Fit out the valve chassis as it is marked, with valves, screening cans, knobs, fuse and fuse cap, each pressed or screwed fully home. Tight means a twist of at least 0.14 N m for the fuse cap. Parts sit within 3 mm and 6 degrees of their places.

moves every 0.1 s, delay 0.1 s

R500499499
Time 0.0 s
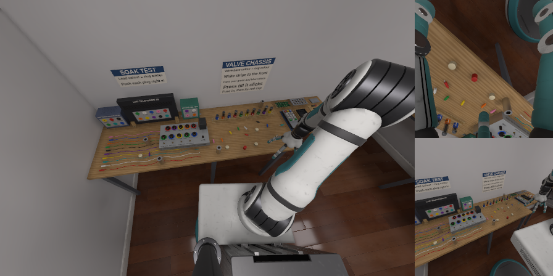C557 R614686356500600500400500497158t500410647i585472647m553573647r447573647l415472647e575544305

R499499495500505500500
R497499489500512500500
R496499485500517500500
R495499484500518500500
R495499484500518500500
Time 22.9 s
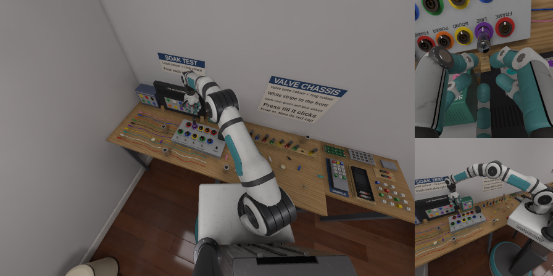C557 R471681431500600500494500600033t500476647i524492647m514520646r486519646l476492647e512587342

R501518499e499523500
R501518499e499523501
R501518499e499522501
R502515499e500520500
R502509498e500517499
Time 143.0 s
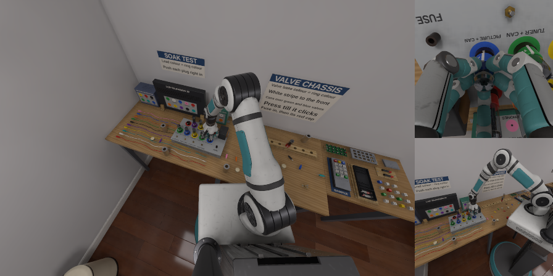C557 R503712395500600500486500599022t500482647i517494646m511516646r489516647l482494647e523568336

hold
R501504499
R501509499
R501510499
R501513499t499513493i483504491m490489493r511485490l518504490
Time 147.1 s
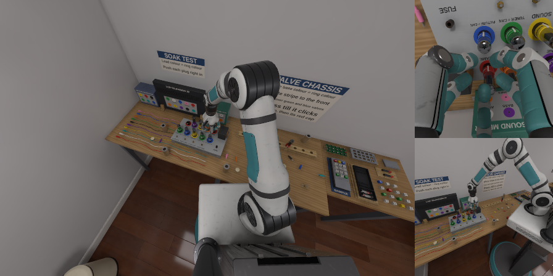C557 R503688395500600500486500599034t500475646i524492647m514520647r486520647l477492647e526554325

B490530499
B489534499
B489531499
B493521500
B498510500
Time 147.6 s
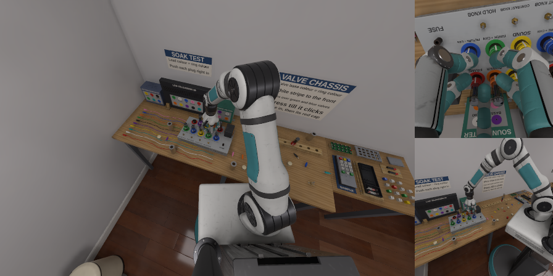C557 R503688395500600500486500599034t500475646i524492647m514520647r486520647l477492647e527554325

B504511500
B508522499
B511531499
B509528499
hold
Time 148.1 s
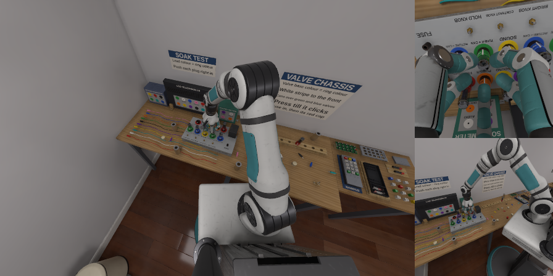C557 R502688395500600500486500599034t500475646i524492647m514520647r486520647l477492647e525554326

hold
hold
hold
hold
hold
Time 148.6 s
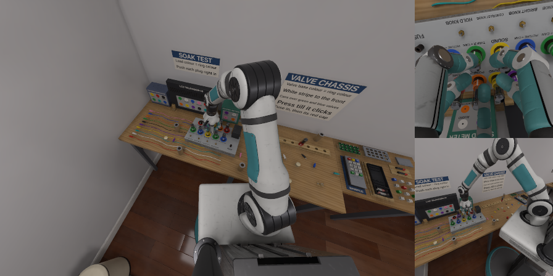C557 R503687395500600500486500599034t500475646i524492647m514520647r486520647l477492647e526554326

hold
hold
hold
hold
R513500498t500499500i501500500m501501500r499501500l499500500
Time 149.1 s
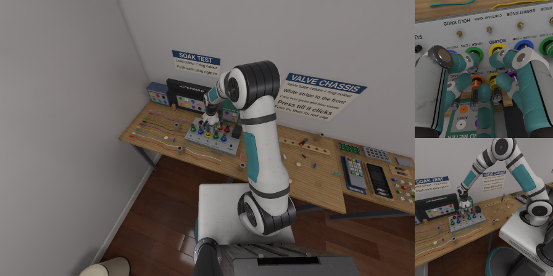C557 R503688395500600500486500599034t500475646i524492647m514520647r486520647l477492647e526554325

R527501498
R541502497
R550503496l499500500
R554504496
R554504496
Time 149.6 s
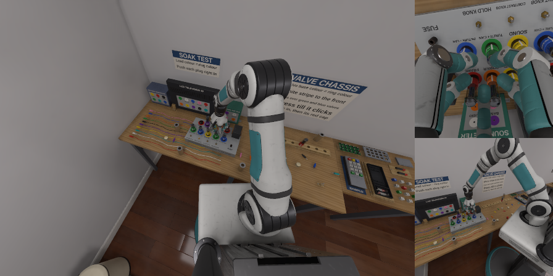C557 R518689395500600500486500599036t500474646i525492647m515521647r485521647l476492647e533552325

R555504496
R555503496500499500500
R555503496
R555504496
R555504496500500499500
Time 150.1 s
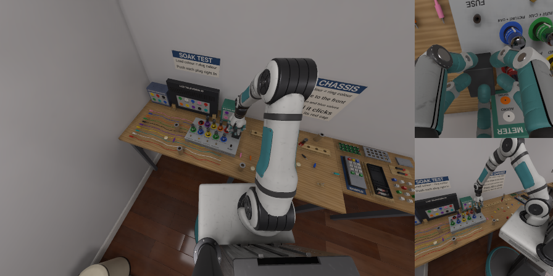C557 R547691393499600500485500599036t500474646i525492647m515521647r485521647l475492647e547552326

R555504496
R554504496
R554504496
R554504497
R554504496
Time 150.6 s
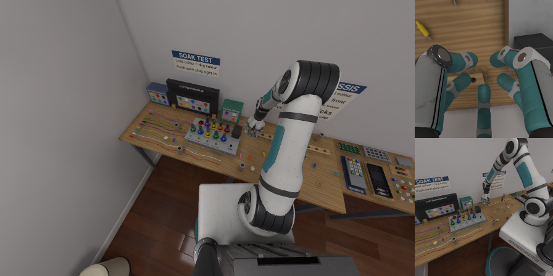C557 R576694392499600500485500599036t500474646i525492647m515521647r485521647l475492647e561555327

R554504496500499499500
R554503496
R554504496
R554504496
R554504497
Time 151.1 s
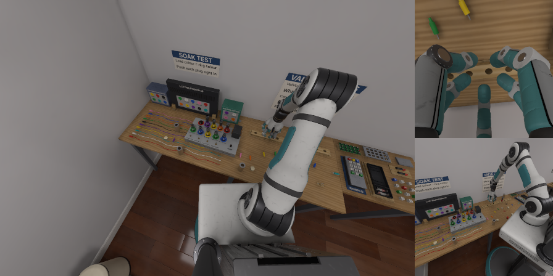C557 R605697391500600500484500599036t500474646i525492647m515521647r485521647l475492647e575560327

R554504496
R554504496
R553503496
R553503497
R553504497
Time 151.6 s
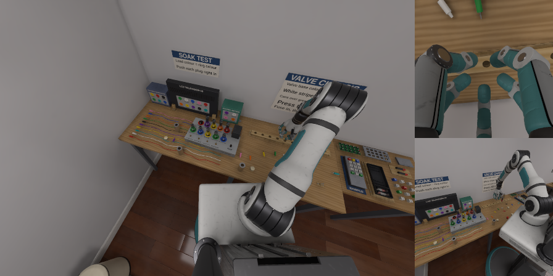C557 R634699390500600500484500599036t500474646i525492647m515521647r485521647l475492647e589570327

R553504496501499500500
R552503496
R547503496
R541503497500500499500
R534502497
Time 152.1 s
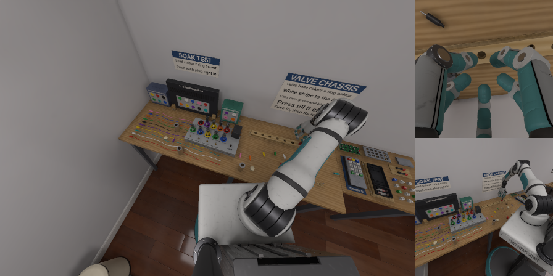C557 R662702389499600500483499599036t500474646i525492647m515521647r485521647l475492647e602586326

R528501497
R521500498
R514500499
R506500499
R501499499
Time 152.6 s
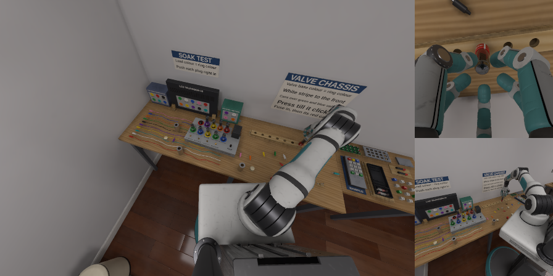C557 R677703389499600500483500599036t500474646i525492647m515521647r485521647l475492647e608598325

hold
hold
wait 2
R498499499
R497498499
hold
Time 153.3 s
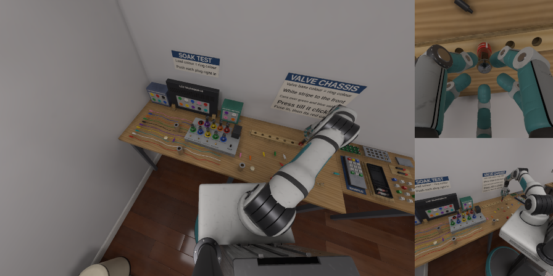C557 R677703389500600500483500599036t500474646i525492647m515521647r485521647l475492647e609599325

hold
hold
R502504505
R505511511500501500500
R504523509
